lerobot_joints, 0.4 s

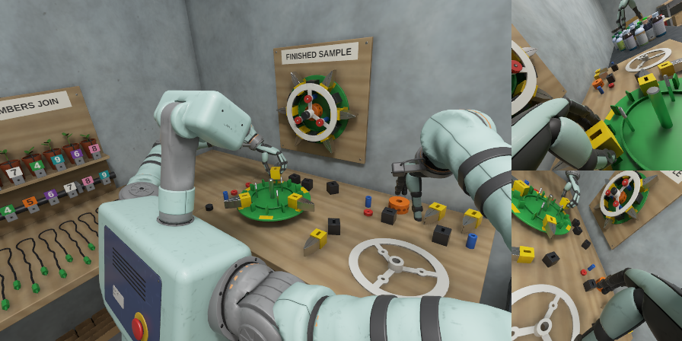R joints 13 112 32 112 141 -79 24, 469 -302 1038, 0 0 -100, 82 57 0, 81, tips 13 -10 103, 18 89 104, 3 90 105. L joints 97 74 -67 89 149 -67 -8, 590 164 951, -14 -28 -95, -51 84 -17, 28, tips 12 -18 104, 19 -59 105, 4 -59 105. Torso joints 118. Base. Camera -80 -425 1363, 63 66 -41, 68 -73 -11
{"right_j1.pos": 12.7, "right_j2.pos": 112.0, "right_j3.pos": 31.7, "right_j4.pos": 112.2, "right_j5.pos": 141.3, "right_j6.pos": -78.7, "right_j7.pos": 24.0, "right_grip.pos": 100, "right_thumb_x.pos": 12.7, "right_thumb_y.pos": -10.4, "right_thumb_z.pos": 103.3, "right_index_x.pos": 17.8, "right_index_y.pos": 89.0, "right_index_z.pos": 104.3, "right_middle_x.pos": 3.4, "right_middle_y.pos": 89.7, "right_middle_z.pos": 105.3, "left_j1.pos": 97.1, "left_j2.pos": 74.4, "left_j3.pos": -66.9, "left_j4.pos": 89.2, "left_j5.pos": 149.4, "left_j6.pos": -67.1, "left_j7.pos": -7.9, "left_grip.pos": 35, "left_thumb_x.pos": 12.3, "left_thumb_y.pos": -18.4, "left_thumb_z.pos": 104.4, "left_index_x.pos": 19.4, "left_index_y.pos": -59.5, "left_index_z.pos": 105.1, "left_middle_x.pos": 4.2, "left_middle_y.pos": -59.2, "left_middle_z.pos": 104.8, "t1.pos": 118.2, "forward.pos": 0.0, "left.pos": 0.0, "turn_left.pos": 0.0}

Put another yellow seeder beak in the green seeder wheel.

{"right_j1.pos": 12.7, "right_j2.pos": 112.0, "right_j3.pos": 31.7, "right_j4.pos": 112.2, "right_j5.pos": 141.3, "right_j6.pos": -78.7, "right_j7.pos": 24.0, "right_grip.pos": 100, "right_thumb_x.pos": 12.6, "right_thumb_y.pos": -10.3, "right_thumb_z.pos": 103.3, "right_index_x.pos": 17.8, "right_index_y.pos": 89.0, "right_index_z.pos": 104.3, "right_middle_x.pos": 3.4, "right_middle_y.pos": 89.6, "right_middle_z.pos": 105.3, "left_j1.pos": 97.3, "left_j2.pos": 73.6, "left_j3.pos": -67.7, "left_j4.pos": 88.6, "left_j5.pos": 148.5, "left_j6.pos": -68.0, "left_j7.pos": -7.6, "left_grip.pos": 17, "left_thumb_x.pos": 13.3, "left_thumb_y.pos": -49.4, "left_thumb_z.pos": 92.4, "left_index_x.pos": 17.9, "left_index_y.pos": -42.6, "left_index_z.pos": 100.3, "left_middle_x.pos": 4.2, "left_middle_y.pos": -44.9, "left_middle_z.pos": 99.0, "t1.pos": 118.2, "forward.pos": 0.1, "left.pos": 0.0, "turn_left.pos": 0.0}
